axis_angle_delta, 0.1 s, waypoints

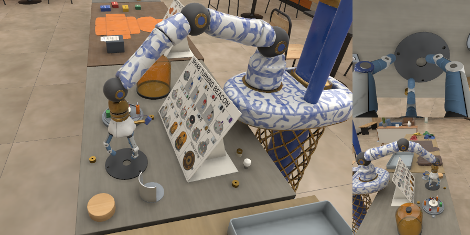R 629 128 40, -5 1 -100, 47 88 -1, 72, tips 0 -46 147, 37 22 147, -37 22 147. Base. Camera 635 848 722, -20 -77 -60, -97 23 4

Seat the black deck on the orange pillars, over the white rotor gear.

position: 0.7 -0.8 -0.1; rotation: -0.14 -0.09 -0.99 6.9; gripper: 6.7; thumb: 0.0 0.3 0.0; index: -0.3 -0.2 0.0; middle: 0.3 -0.2 0.0
base: 0.0 0.0 0.0
